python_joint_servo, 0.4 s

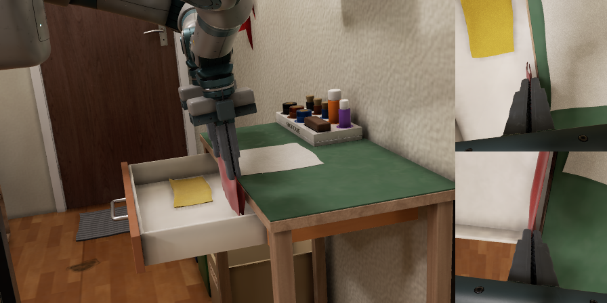R joints 82 42 -115 124 -118 68 -2, 474 -199 827, 8 0 -100, 100 2 8, 2. L joints 72 13 -100 109 63 -83 10, 479 -25 827, 9 1 -100, 100 1 9, 2. Torso joints 765. Base. Camera 269 -1246 1176, 18 95 -27, 97 -21 -9
right.servo_j([1.439, 0.736, -2.014, 2.159, -2.064, 1.193, -0.031])
right.gripper.move(0.002)
left.servo_j([1.257, 0.234, -1.754, 1.902, 1.106, -1.456, 0.169])
left.gripper.move(0.002)
torso.move(0.765)
base.move(0.000, 0.000, 0.000)

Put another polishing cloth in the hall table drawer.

right.servo_j([1.338, 0.726, -2.042, 2.134, -2.221, 1.164, 0.025])
right.gripper.move(0.000)
left.servo_j([1.190, 0.222, -1.817, 1.875, 0.992, -1.413, 0.199])
left.gripper.move(0.003)
